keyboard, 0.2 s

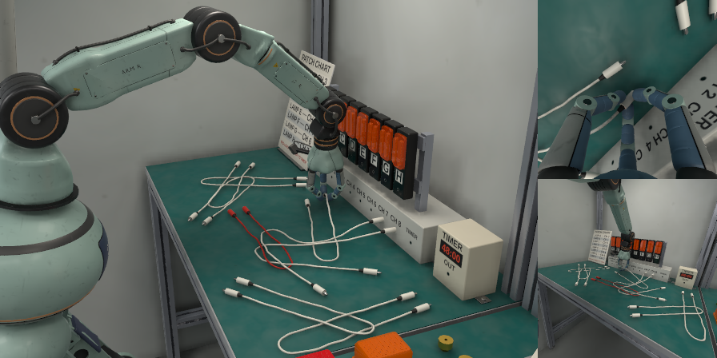R 133 649 1389, 1 98 17, 86 -10 50, 12, tips 0 -11 146, 15 8 145, -11 7 146. Base. Camera 681, -1 40 92, 100 2 0

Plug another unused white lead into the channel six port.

> d3 r17 s19 e11 l5 x11 thumb 0 1 -1 index -2 -1 -1 middle 2 -2 -2
